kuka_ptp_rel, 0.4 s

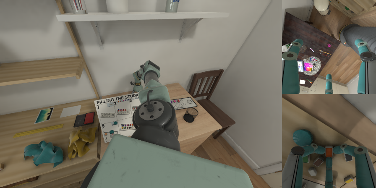R joints 71 78 -129 45 -59 58 -98, 262 -756 16, 1 0 -100, -84 -55 0, 25, tips 0 -20 133, 17 10 133, -18 11 133. L joints -11 141 10 101 -68 92 -103, 398 389 466, 0 0 -100, 0 -100 0, 142, tips 0 82 147, 71 -41 147, -71 -41 147. Torso joints 441. Base. Head -74 42. Camera 46 -82 684, 20 -71 -67, -96 -27 0

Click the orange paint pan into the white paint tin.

R: PTP_REL {A1 -0.08, A2 -0.05, A3 0.01, A4 -0.11, A5 0.12, A6 0.03, A7 -0.10}
R: GRIP(4.9)
R: SET_thumb({thumb_x 0.0, thumb_y 2.0, thumb_z -2.5})
R: SET_index({index_x -5.2, index_y -2.6, index_z -3.6})
R: SET_middle({middle_x 4.5, middle_y -3.1, middle_z -2.8})
